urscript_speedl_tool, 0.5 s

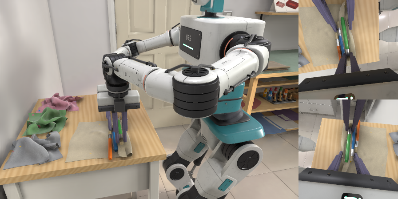R -123 450 740, 10 88 -46, -98 3 -17, 47. L -96 431 629, 0 100 0, 98 0 20, 14. Base. Camera 1270, 0 41 91, 100 0 0

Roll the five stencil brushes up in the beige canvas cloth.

speedl(in_tool([0.000, 0.000, 0.000, 0.00, 0.00, 0.00]), a=5) # right
rq_move(162) # right
speedl(in_tool([0.003, 0.001, 0.007, 0.00, 0.00, 0.00]), a=5) # left
rq_move(197) # left
set_base([0.000, 0.000, 0.000])
